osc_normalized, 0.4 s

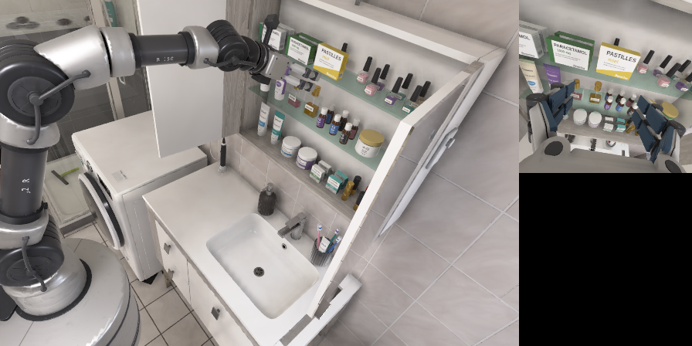R 465 -524 1676, 63 -66 -41, -72 -70 1, 107. Camera -305 -431 2008, 74 -3 -67, 6 -99 11

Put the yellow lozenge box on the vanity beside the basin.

[0.013, -0.088, 0.054, -0.031, -0.061, -0.028, -0.78]
